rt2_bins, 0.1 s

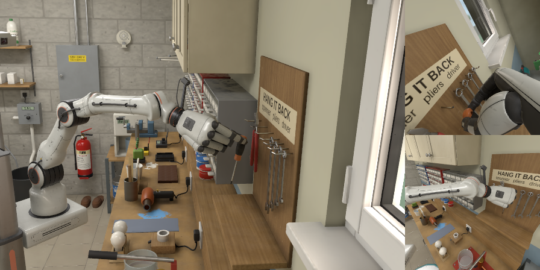R 240 -863 294, 73 -55 -41, -60 -80 2, 5, tips 22 48 177, 22 84 178, 9 64 89, -14 61 80, -31 59 72. Camera -761 -1529 651, 75 61 -28, 64 -77 2

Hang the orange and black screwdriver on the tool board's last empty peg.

0 128 129 135 129 127 118 255 128 128 128 128 128 128 128 128 128 128 128 128 128 128 128
